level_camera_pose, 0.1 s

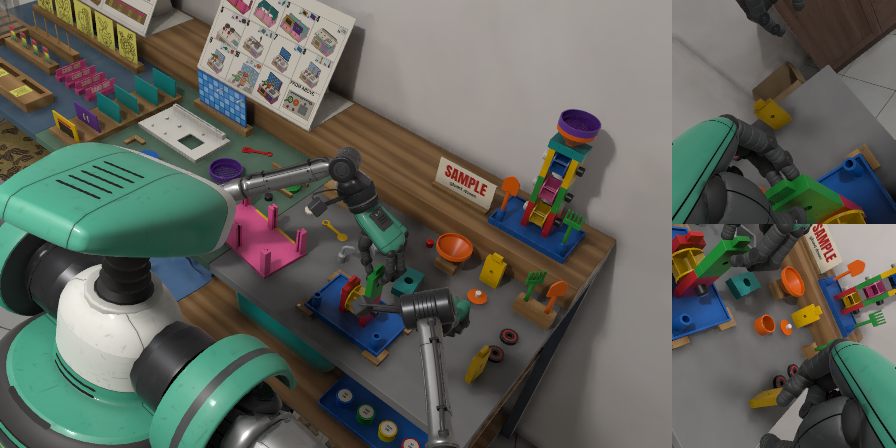R 256 886 688, 25 97 -8, 26 1 97, 14, tips 15 26 124, 15 68 126, 6 43 74, -9 40 66, -21 39 59. L 172 927 882, 5 100 -2, -78 5 63, 20, tips 15 -29 124, 24 -64 125, 6 -64 125, -10 -41 65, -22 -39 59. Base. Camera 1079, 7 67 73, 99 -10 0
R564722422525597492526501597014t500500500i500500500m500500500r500500500l500500500 L543732470505600498422505563020t500500500i500500500m500500500r500500500l500500500 B500500500

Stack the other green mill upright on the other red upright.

R564722422525597492526501597015l499500499 L543726470505600498422505563020r500501501
